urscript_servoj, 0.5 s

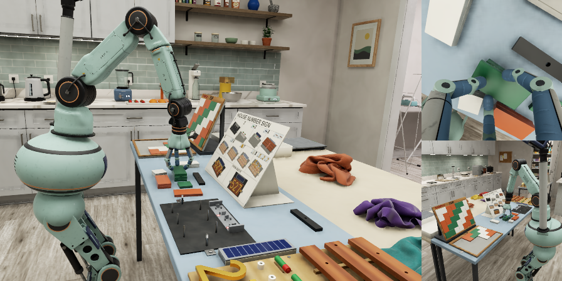R joints 29 33 122 29 25 42, 351 -166 844, 3 15 -99, -15 -98 -15, 36, tips 0 -18 143, 28 10 146, -28 9 146. Torso joints 290. Base. Camera -56 -1372 1232, 41 89 -21, 91 -41 3
servoj([0.5085, 0.5709, 2.1224, 0.5105, 0.4359, 0.7404])
rq_move(191)
set_thumb([0.000, -0.018, 0.143])
set_index([0.028, 0.010, 0.146])
set_middle([-0.028, 0.009, 0.146])
set_torso([0.290])
set_base([0.000, 0.000, 0.0000])

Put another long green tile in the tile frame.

servoj([0.3004, 0.4321, 2.2155, 0.4684, 0.4320, 0.9827])
rq_move(217)
set_index([0.011, 0.007, 0.141])
set_middle([-0.010, 0.006, 0.140])
